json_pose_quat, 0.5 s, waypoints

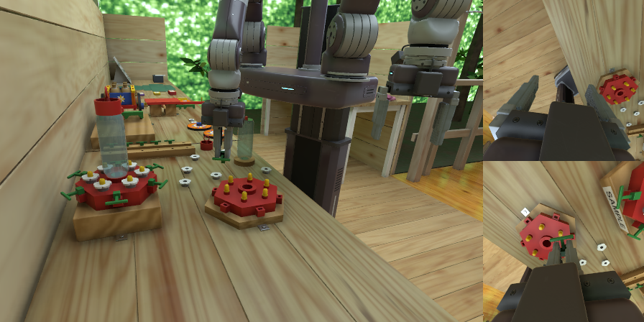R 394 80 166, -1 -2 -100, 65 -76 1, 13. L 236 424 267, 1 1 -100, 57 -82 0, 94. Base. Camera 819 589 405, -64 -67 -37, -73 68 4
{"right": {"position": [0.394, 0.080, 0.166], "rotation": [0.009, 0.939, 0.344, -0.009], "gripper": 0.013}, "left": {"position": [0.236, 0.424, 0.267], "rotation": [0.001, -0.954, -0.300, -0.005], "gripper": 0.094}, "base": [0.000, 0.000, 0.000]}

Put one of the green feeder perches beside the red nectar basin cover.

{"right": {"position": [0.364, 0.180, 0.115], "rotation": [0.004, 0.850, 0.527, -0.002], "gripper": 0.000}, "left": {"position": [0.236, 0.424, 0.266]}}
